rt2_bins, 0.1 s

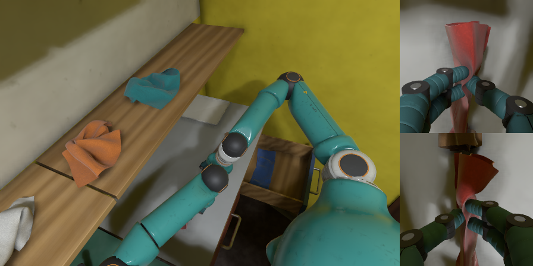R 459 -141 924, 39 4 -92, -92 -9 -39, 0, tips 0 -10 146, 12 7 147, -12 7 147. L 451 -12 928, 40 4 -92, 91 9 40, 0, tips 0 7 146, 12 -5 148, -12 -6 147. Base. Camera 167 262 1659, 43 -55 -71, -83 -55 -7

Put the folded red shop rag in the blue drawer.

0 126 121 128 128 128 128 255 128 128 128 128 128 128 128 128 128 126 121 128 128 128 128 255 128 128 128 128 128 128 128 128 128 128 128 128
